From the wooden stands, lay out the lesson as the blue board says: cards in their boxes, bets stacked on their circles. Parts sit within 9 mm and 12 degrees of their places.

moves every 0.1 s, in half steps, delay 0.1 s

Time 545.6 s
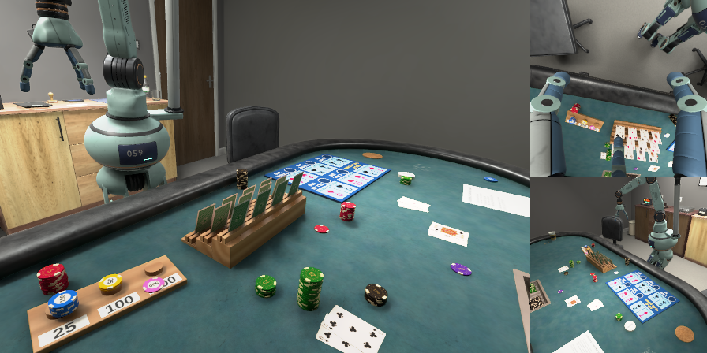C521 R377514428500600499580501559142t500418647i571541647m429541647e372416509

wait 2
R500498500
Re500510506
Re500518508
Re500524508
Re500524510
Re500528510
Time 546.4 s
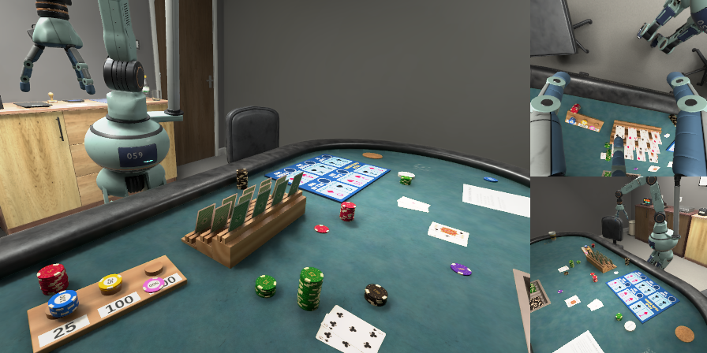C521 R376514429500600499580501559142t500418647i571541647m429541647e372421511

Re500530510
Re500534510
Re500536510
Re500538510
Re500538510
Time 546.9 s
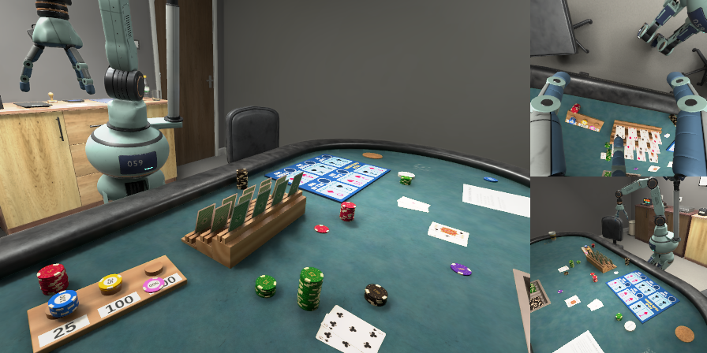C521 R377514429500600499581501559142t500418647i571541647m429541647e372430514

Re500538508
Re500536506
Re502536506
Re502538504
Re502538504
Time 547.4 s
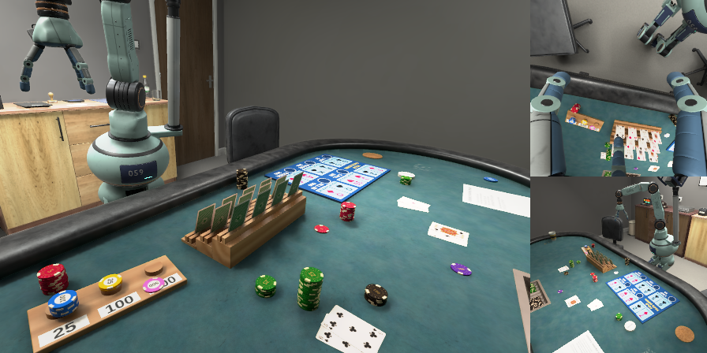C521 R377513428500600499580501559142t500418647i571541647m429541647e373441515

Re502538504
Re504540502
Re504542500
Re504542500
R500500500e506542500
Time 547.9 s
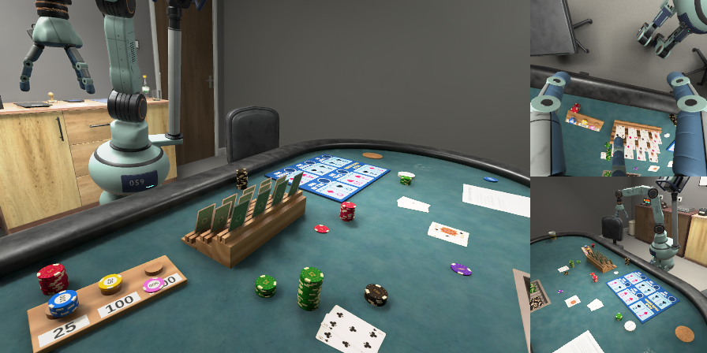C521 R377513429500600499581501559142t500418647i571541647m429541647e373451516

Re506542498
Re506534498
Re504526496
Re504520496
R500504500
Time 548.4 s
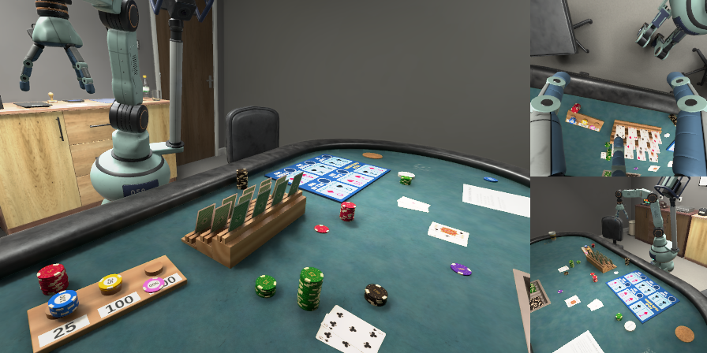C521 R377513429500600499581501559142t500418647i571541647m429541647e375460516

Re502510498
hold
hold
hold
hold
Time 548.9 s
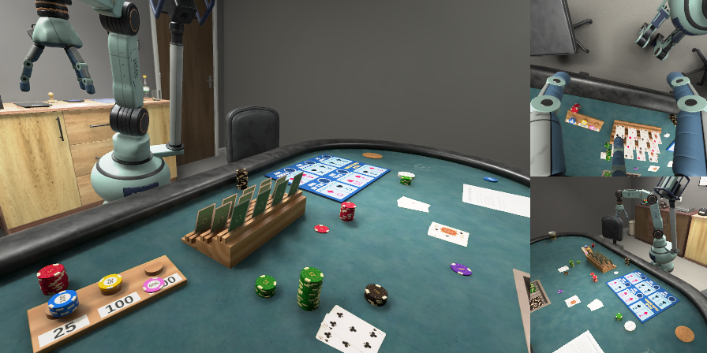C521 R377513429500600499581501559142t500418647i571541647m429541647e375462516

R494504500500508500500t500505500i495497500m505497500
R486506500500514500500t500512500i490494500m510494500
R478512500500520500500i490494500m510494500
R476518502500524500500t500509499i491495499m509495499
R476520502500526500500t500506500i491495500m509495500
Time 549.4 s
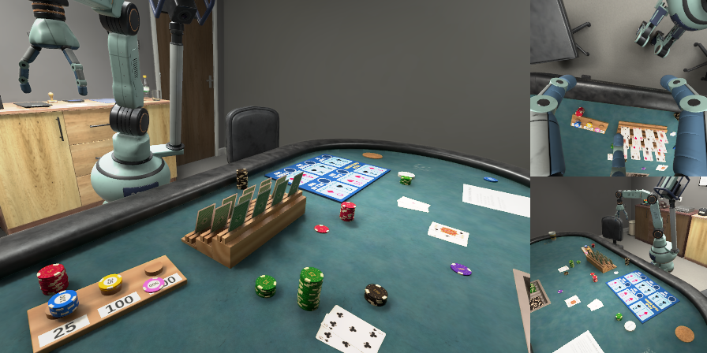C521 R373515429500600499587500549124t500429647i561535647m439535647e375461516

R476518502500524500500t500506500i490495500m510495500
R478520502500524500500t500506500i490494500m510494500
R478520502500524500500t500507500i490494500m510494500
R478520502500526500500t500507500i490494500m510494500
R476520502500526500500t500508500i490494500m510494500
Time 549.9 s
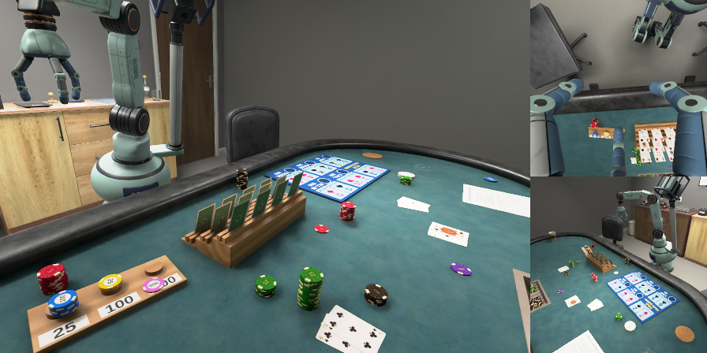C521 R367521429500600499596500528096t500439647i546527647m454527647e375461516

R478520502500524500500t500508500i490494500m510494500
R478520502500524502500t500509500i490494500m510494500
R478520502500524502500t500509500i489494500m511494500
R478520502500524500500t500511500i489494500m511494500
R478522502500524500500t500512500i489494500m511494500
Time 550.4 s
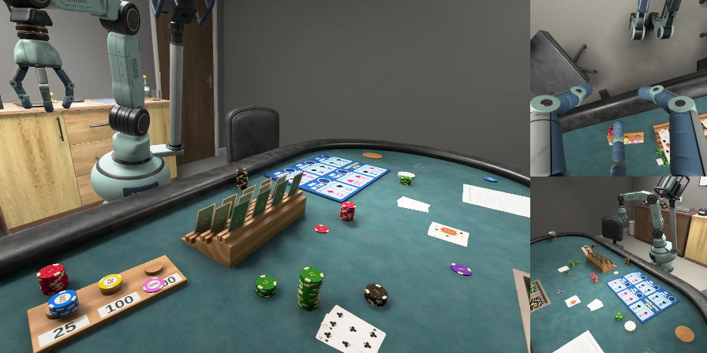C521 R360526430500600499600500504064t500453647i532518647m468518647e374461516

R476520502500524500500t500512500i489494500m511494500
R478520502500524500500t500512500i490494500m510494500
R478522502502526500500t500512500i495497500m505497500
R478522500500526500500t500512500i497498500m503498500
R478520500500524500500t500502499i496497498m504497498
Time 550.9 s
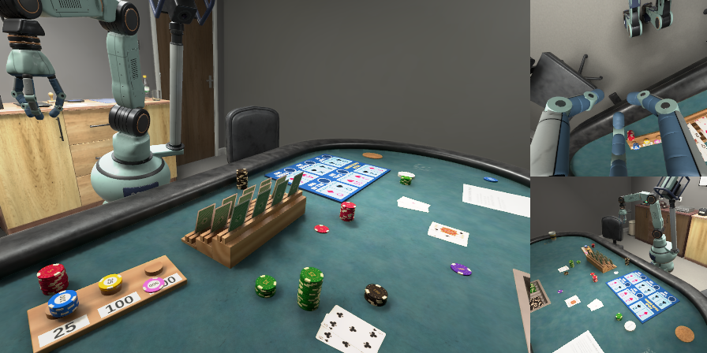C521 R354532430500600500598500480032t500471647i519511647m481511647e374461515

R478520502500524502500t500509496i486492493m514492493
R478520502500524502500t500503499i496498498m504498498
R478520502500524500500t500512496i489494494m511494494
R478520502500524500500t500517493i484491489m516491489
R478520502500526500500t500498501i504502502m496502502
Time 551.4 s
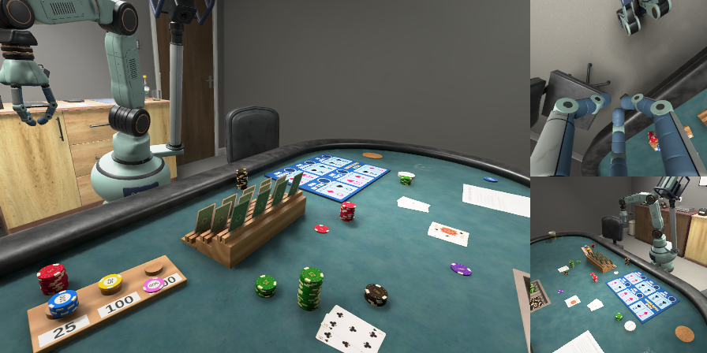C521 R348538431500600500591500458007t500483643i508505642m492505642e373462513

R478522502500526500500t500494505i511507506m489507506
R478522502500524500500
R478520502500524500500t500497502
R478520502500524500500
R478520502502524500500
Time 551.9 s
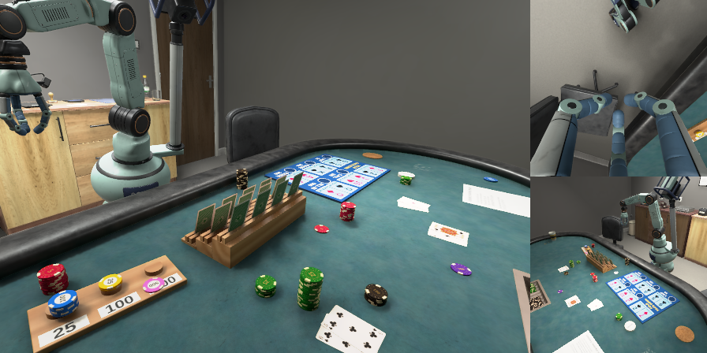C521 R342543431500600500578500438022t500480647i516509646m484509646e372462511

R478520502502524502500
R478520502500524502500
R480518502500522500500
R484514502500518500500
R492508500
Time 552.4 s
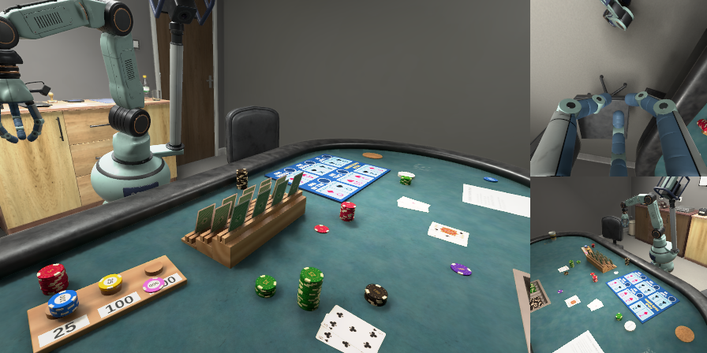C521 R336549432500600500563500422023t500480646i517510646m483510646e370463509

hold
R500500500500502500500
hold
hold
hold
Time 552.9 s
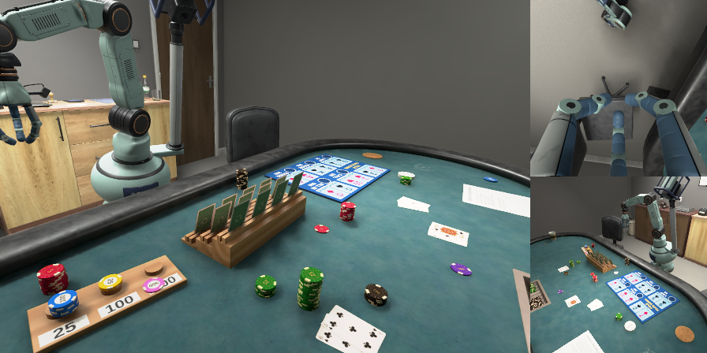C521 R335549432500600500561500420023t500480646i517510646m483510646e370463508

B502502501
B505506503
B509510505
B513514507
B516517509
B519521511
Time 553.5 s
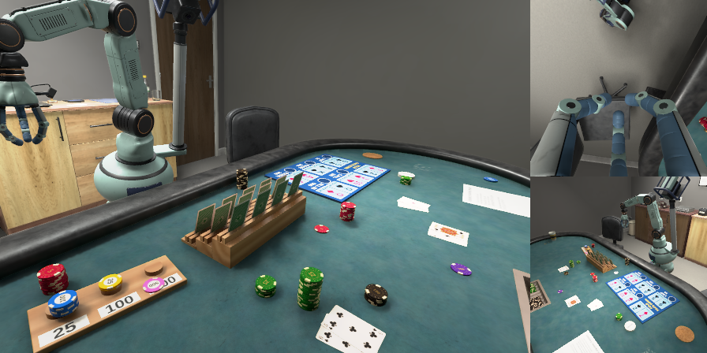C521 R344549431500600500562500422023t500480646i517510646m483510646e379463508

B522524513
B525528515
B527531516
B529533517
B531535518
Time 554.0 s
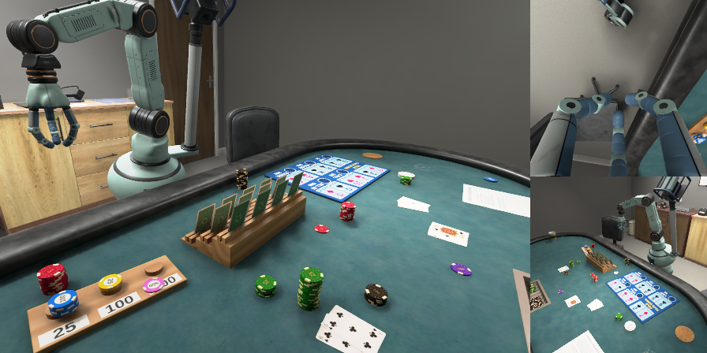C521 R369549428500600500566500425023t500480646i517510646m483510646e401463507

B533537519
B534538520
B534538520
B535539521
B534538520
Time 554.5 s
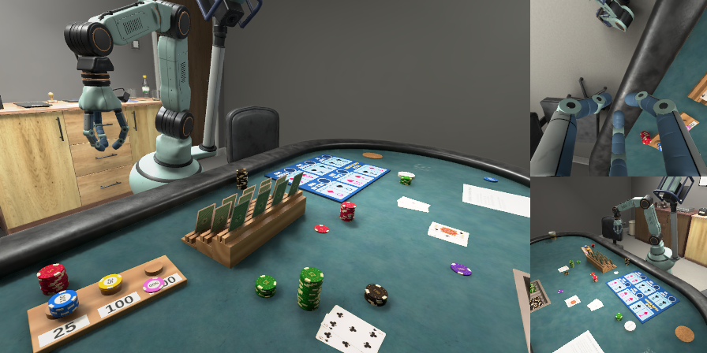C521 R404549427500600500572500430023t500480646i517510646m483510646e430463508

B533538520
B533537519
B532536518
B530534518
B528531517
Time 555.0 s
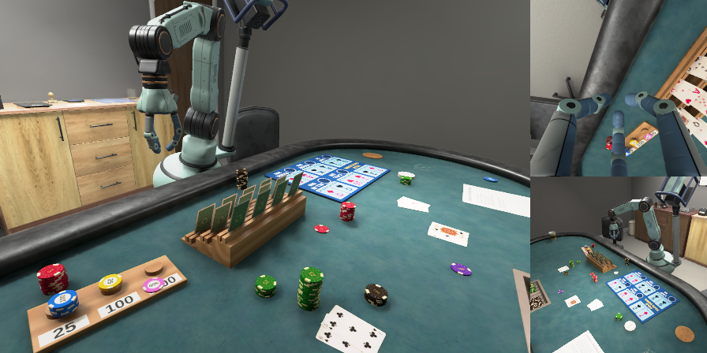C521 R435549428500600500576500435023t500480646i517510646m483510646e453463510

B526529515
B524526513
B520523512
B517519511
B514515508
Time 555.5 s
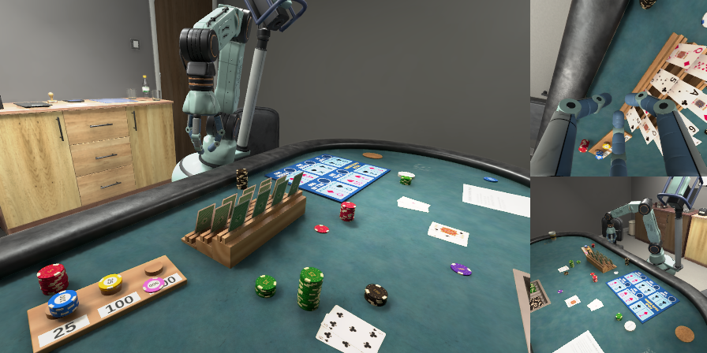C521 R464549430500600500580500440023t500480646i517510646m483510646e477463514

B511512506
B507508504
hold
hold
hold
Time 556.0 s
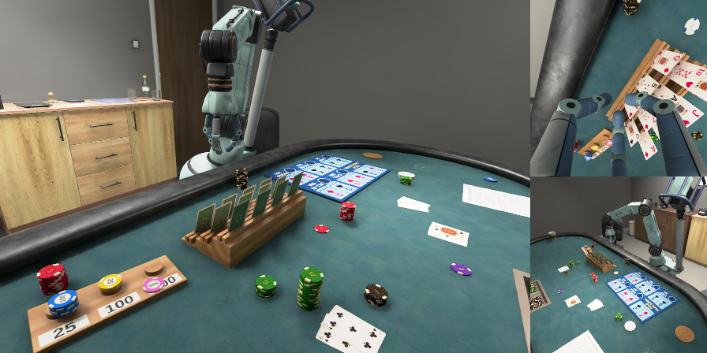C521 R471549432500600500581500441023t500480646i517510646m483510646e482463515

hold
hold
R516500504
R536504508
R558518512
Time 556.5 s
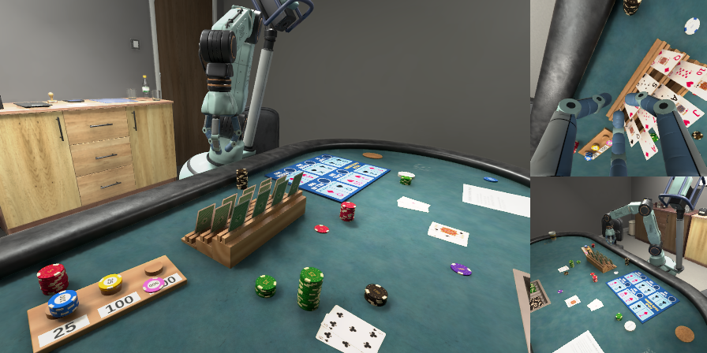C521 R473549432500600500581500441023t500480646i517510646m483510646e483463516

R574530515
R582540517
R584544519
R580548517
R572548515
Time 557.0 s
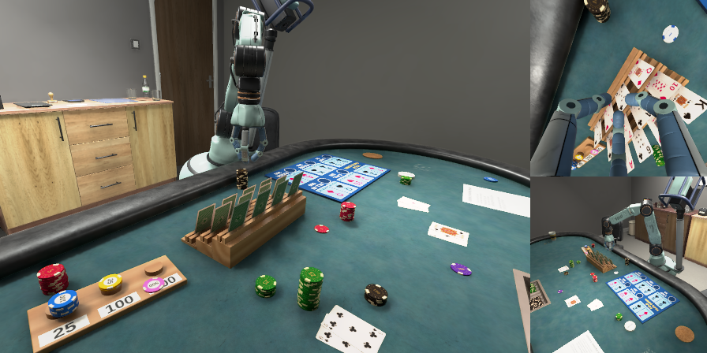C521 R494559436499600500581501441023t500480646i517510646m483510646e486463516

R550540510
R530530506
R514518504
hold
R500500500
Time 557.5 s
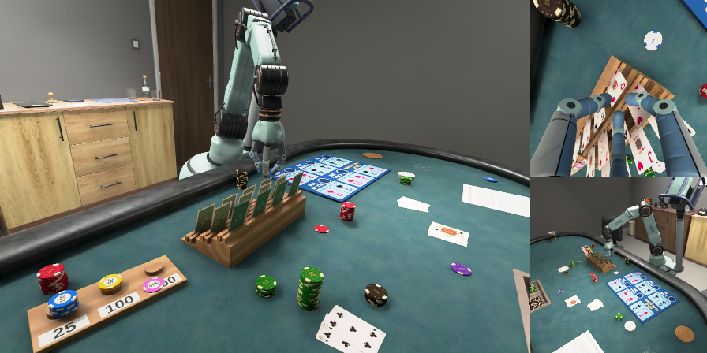C521 R504567438500600500581500441023t500480646i517510646m483510646e487464514

hold
hold
R502508500500502500500
R504516500t500505500i496498500m504498500
R504526500
R500530502t500505500i496498500m504498500
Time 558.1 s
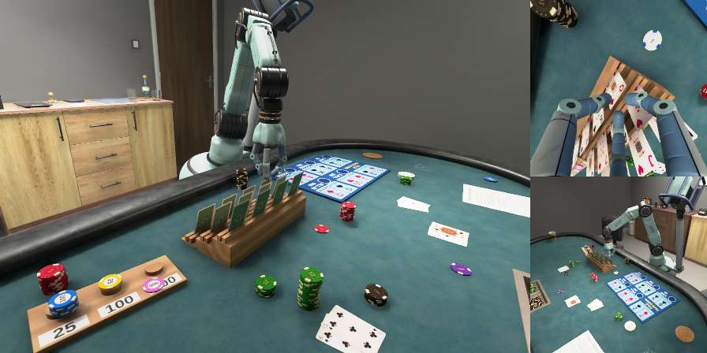C521 R505570438500600500580500440020t500482646i515509647m484509647e488465512

R496524504t500505500i496498500m504498500
R494512504t500505500i496498500m504498500
R492502506t500505500i496497500m504497500
R488500510t500505500i496497500m504497500
R486500510t500505500i496497500m504497500
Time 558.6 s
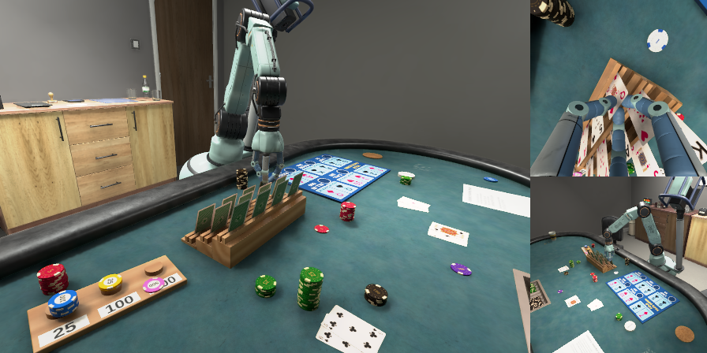C521 R503574439500600500580500440006t500490646i510506647m490506647e488465512

R488496508t500499500i495497500m505497500
R494478504t500501499i499499499m501499499
R504456504t500504498i497498498m503498498
R522436512502502504500i497498497m503498497
R544424522506504508500
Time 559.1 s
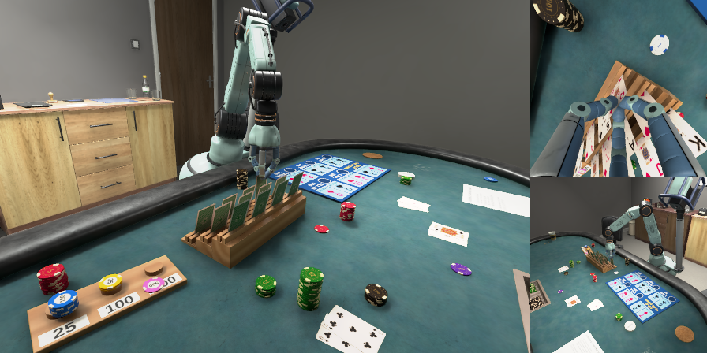C521 R502567441500600500580500440001t500491647i507505647m493504647e486463517

R566432532508504510500
R582446541510504510500
R592466547510504510500
R596486549508504508500
R598506549508504508500
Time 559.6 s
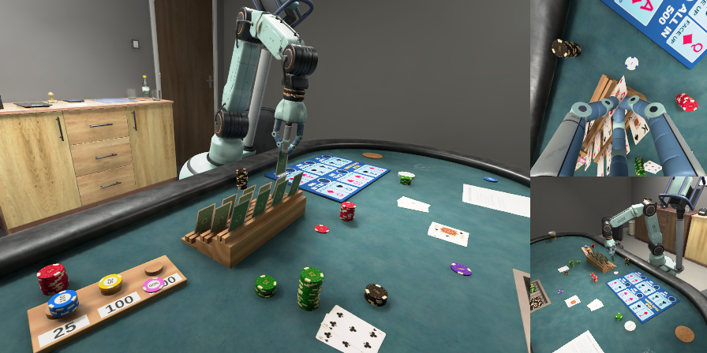C521 R523553452491599507577512438001t500492647i507505646m493505646e489463519

R596518549510504508500
R596532549510504508500
R592542547508504508500
R588552543508504508500
R578558539508504508500
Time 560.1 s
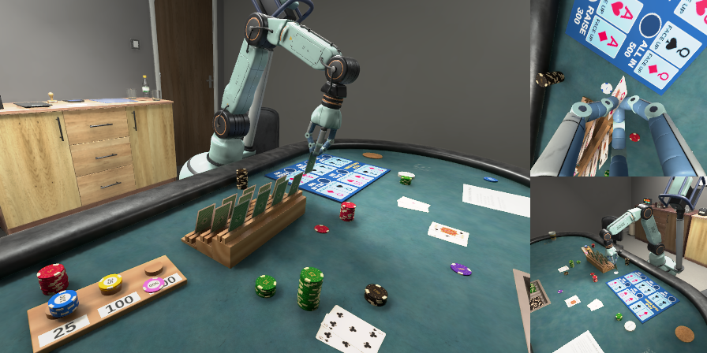C521 R548560465482597515573523436001t500492647i507505646m493505646e502470511

R556554528508502506500
R532544516506502502500
R512524506502502500500
hold
R500500500
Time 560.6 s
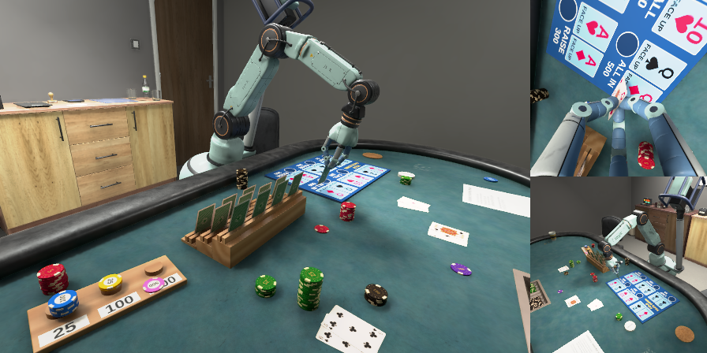C521 R559571470478596519571529436001t500492647i507505646m493505646e510475507

hold
hold
R504514502500498500500
R508524504t500503499i498498499m502498499
R506520504t500501500i499499500m501499500
R502512502t500499500i501501500m499501500
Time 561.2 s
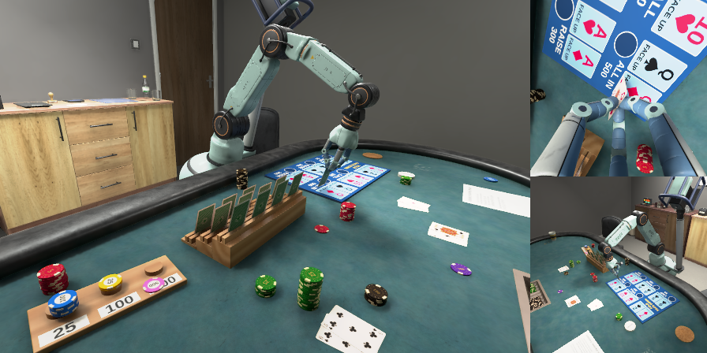C521 R560574471478596519571529436001t500491647i507505646m493505646e511476507

Rt500497500i503502500m497502500
R502502498t500495500i505502500m495502500
R510508492504500502500t500486499i512506500m487507500
R516516486506500504500m489505500
R522522482506500506500t500492500m492504500
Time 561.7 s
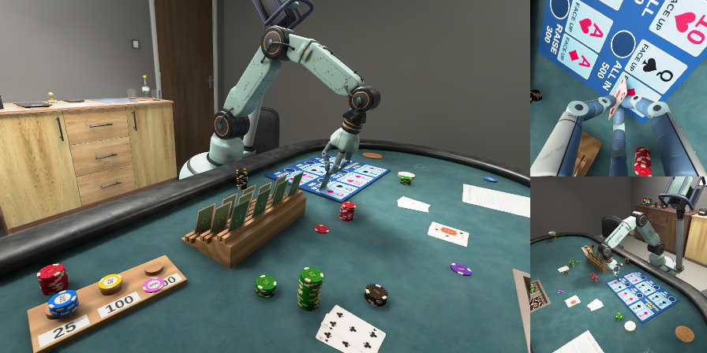C521 R561576470477595521571531437018t500482647i514509646m485509646e514479504

R522524480506500506500
R522528480504500506500
R522532480502500504500
R522534482
R518534484
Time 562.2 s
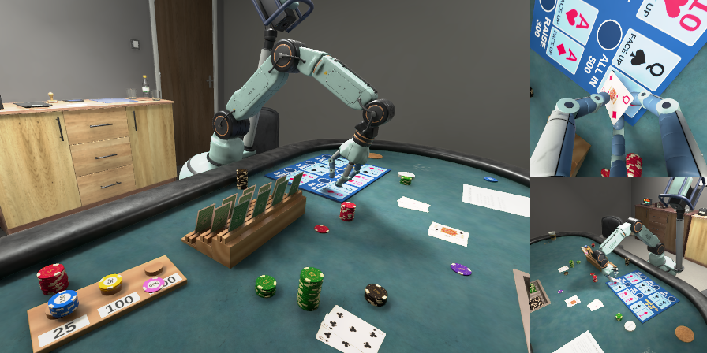C521 R567583465472593525569537438030t500477647i520512646m480511646e523489497

R512530488500500500500
R508522492
R510512492
R514502488
R518498486
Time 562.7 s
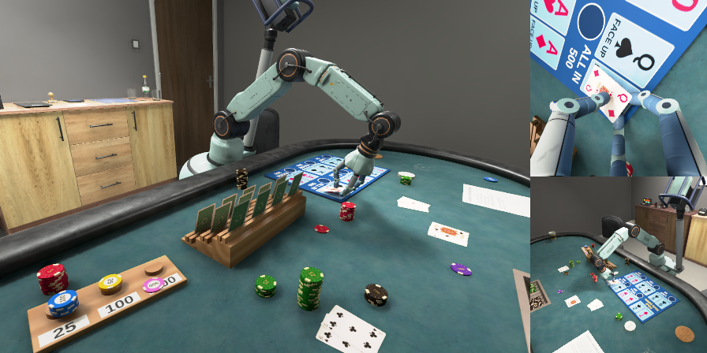C521 R571589462472593525569537438030t500477647i520512646m480511646e526495495

R516496486
R510496490
hold
hold
hold
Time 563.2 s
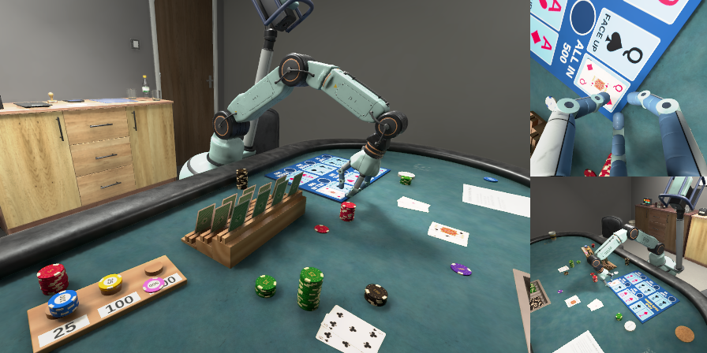C521 R573589459472593525569537438030t500477647i520512646m480511646e528497493

R490482496498498498500t500503499i498499499m502499499
R478462490496498494500t500504499i497498499m504498499
R456444478494498490500t500502499i499499499m502499499
R438434470494498490500t500502499i498498499m502499499
R426432463492496490500t500501500i500499500m501500500
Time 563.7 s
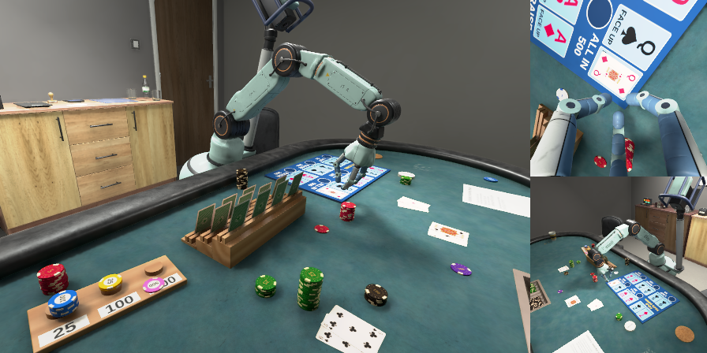C521 R565577455478595521572530438024t500480646i518510645m483510645e518486496

R424436463490496490500t500502500i498499500m502499500
R420440461490496488500t500501500m501499500
R418444459492496490500t500499501i500500501m499500501
R416448457492496490500t500501500i499499500m501499500
R416454457490496490500t500499501i501501501m499501501
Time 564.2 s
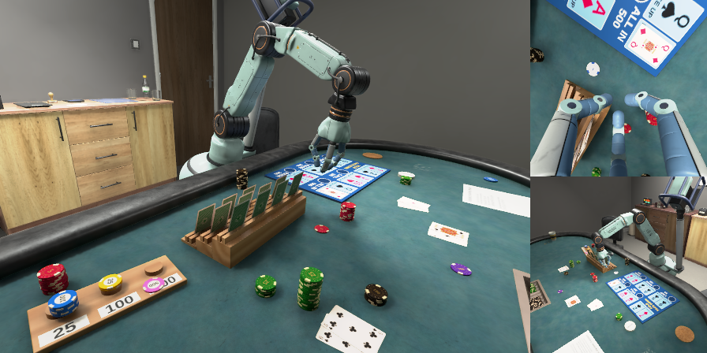C521 R543561444488599512577517439022t500481646i517509646m483510646e501473503

R412458455490498490500
R412470455490498490500
R412492455490496490500t500499500
R416514459490496492500
R446532474492498494500
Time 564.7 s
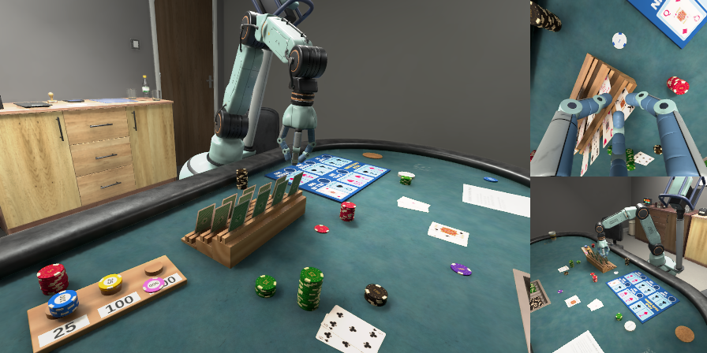C521 R519557432498600503580503440023t500480647i517510646m483510646e491467508

R476536488496498496500
R494524496498498498500
hold
hold
hold
hold
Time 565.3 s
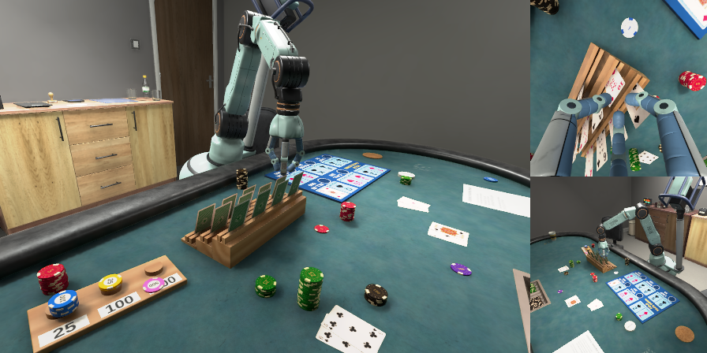C521 R516561430500600500581500441024t500480647i517510646m483510646e491467507

R500510502
R500520504498502500500t500505500i496498500m504498500
R500530504
R500530502t500505500i496497500m504497500
R498524502t500505500i496497500m504497500
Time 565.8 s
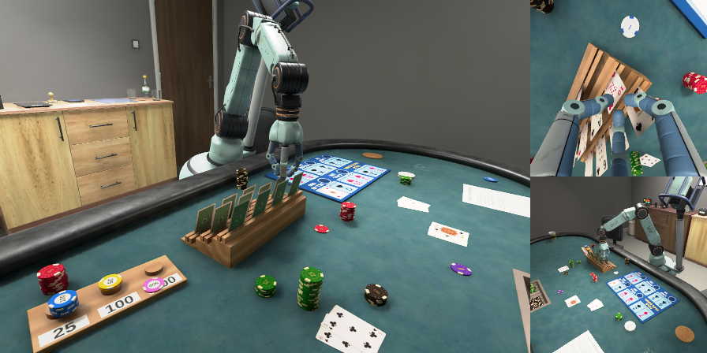C521 R516567431500600500580500441015t500485647i514508647m486508646e491468506

R494512504t500505500i496497500m504497500
R490504508t500505500i496498500m504498500
R488500510t500505500i495498500m505498500
R488498508t500505500i495498500m505498500
R488494508t500501500i495497500m505497500
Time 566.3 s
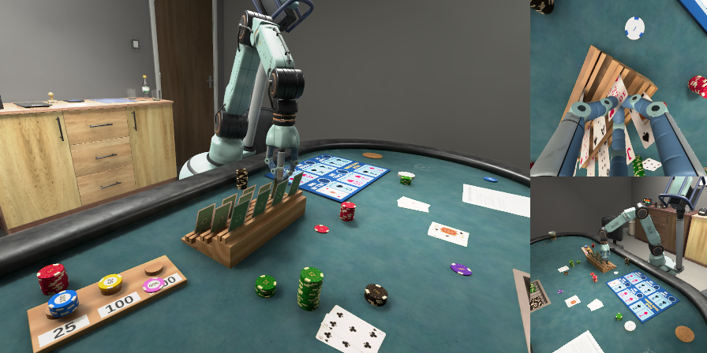C521 R513569432500600499580499441004t500491647i509506647m491506647e491467507

R492480506t500502499i499498499m501498499
R502462504t500504498i497497497m503497497
R520448518502502504500
R540446536506502506500t500505498i496497498m504497498
R560458552506502506500
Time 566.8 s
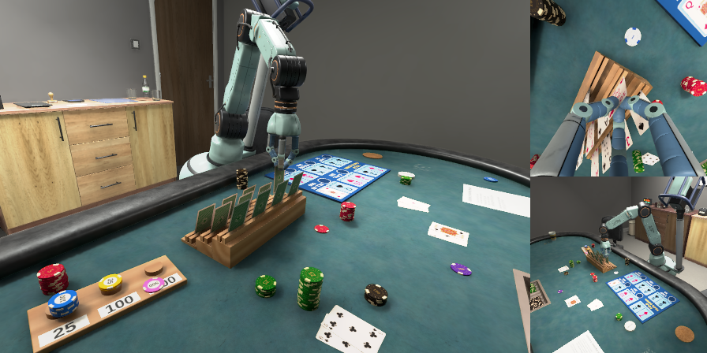C521 R516558437498600501580502440001t500492647i507505646m493505646e489465513

R572474565506502506500
R576490569506502506500
R574500569506502506500
R577506571508502506500
R576512569508504506500
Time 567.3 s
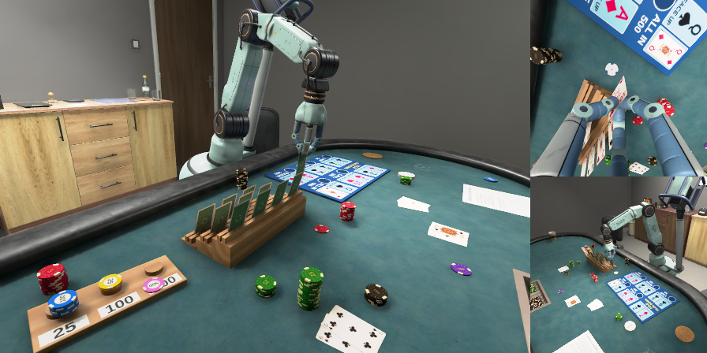C521 R537555456492599506578510439000t500492647i507505647m493505647e492464517

R576516569506504506500
R576518569506502506500
R576520569506502504500
R576524567506502504500
R574524565506502506500
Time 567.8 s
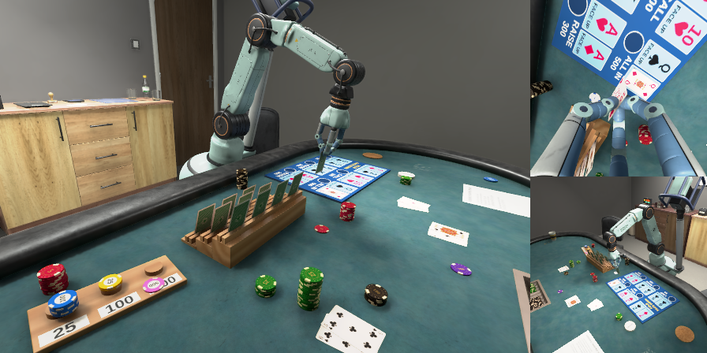C521 R558560474486598511576518437000t500492647i507505647m493505647e500468515

R574526567508504506500
R574528567506504504500
R572530565506502504500
R572532565506502506500
R566534560506502506500
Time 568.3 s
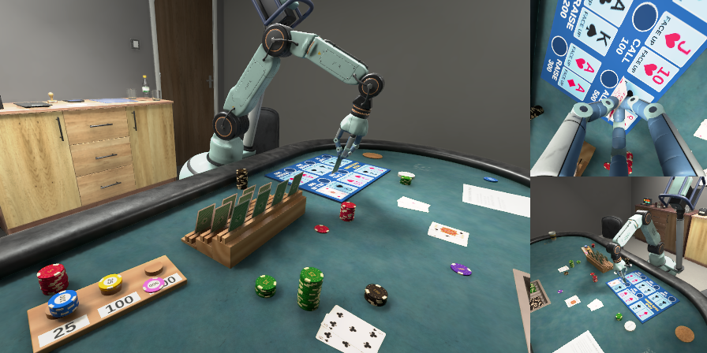C521 R578568493480597517573526436000t500492647i507505647m493505647e516476514

R550532546504502504500
R532524528504502502500
R516512514
hold
hold
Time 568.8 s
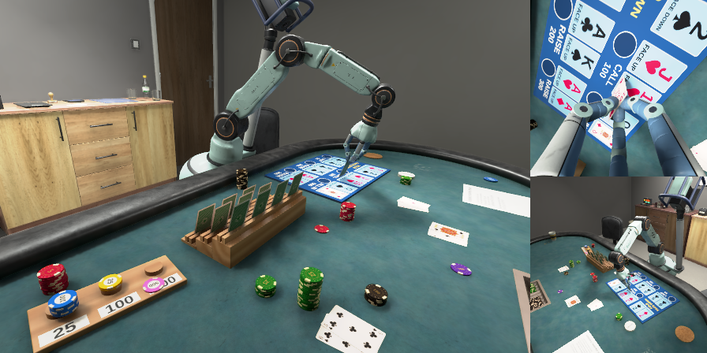C521 R586573500478596519571530436000t500492647i507505647m493505647e523481514

hold
hold
R500504502
R500506504498500498500t500504498i497498498m502498498
R500508504t500501500i499499500m501499500
R500506502500500500500t500499500i501501500m499501500
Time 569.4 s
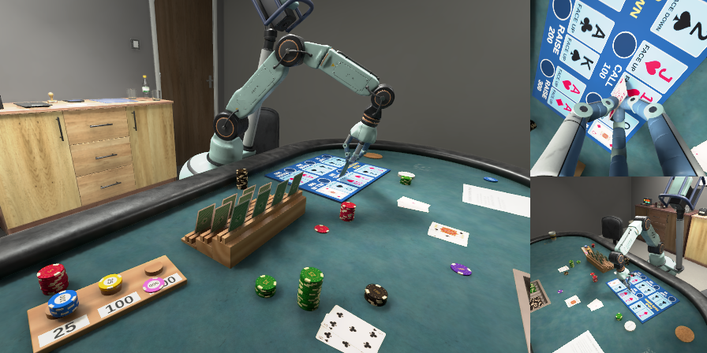C521 R586574501479596519572528436001t500492647i507505647m493505647e523481515

R500504498t500497500i503502500m497502500
R502502496t500495500i505502500m495502500
R508508492502500502500t500485499i512506500m487507500
R516514486506500506500t500487499m489506500
R522520480506500508500t500492500m492504500
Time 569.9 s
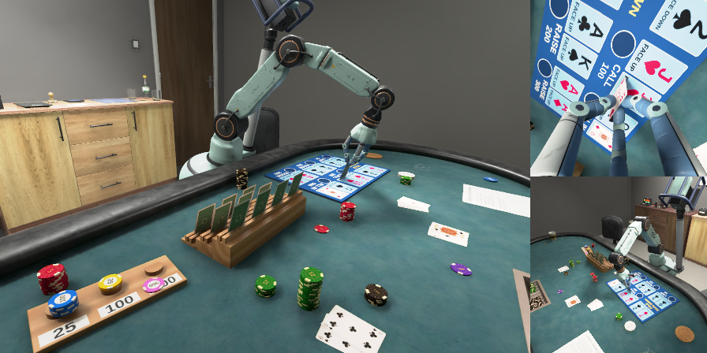C521 R587576500477595520571531437019t500482647i514509647m485509647e526484513

R524524480506500506500t500498500
R524528480506500504500
R522532480504500504500
R520536482
R516534486
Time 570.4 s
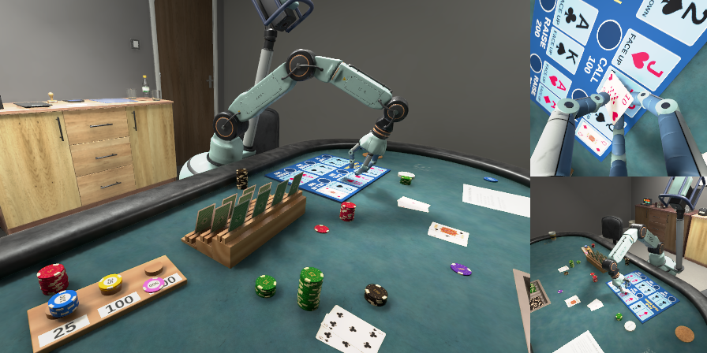C521 R593584494472593525569538438030t500477647i520512647m480512647e535496508

R512528488
R510522492
R512512492
R514504488
R516498486
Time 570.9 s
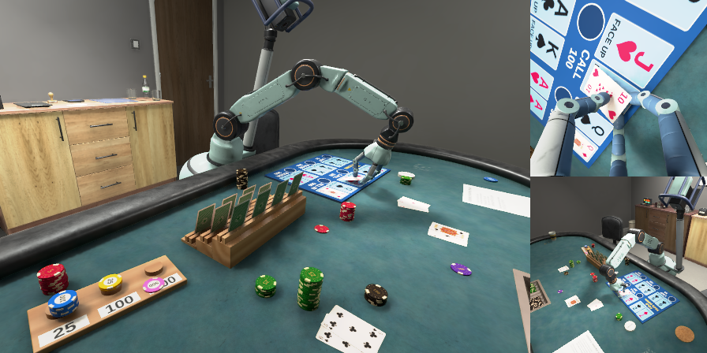C521 R597589491472593525569537438030t500477647i520512647m480512647e539501506

R516496486
R510496490
hold
hold
hold
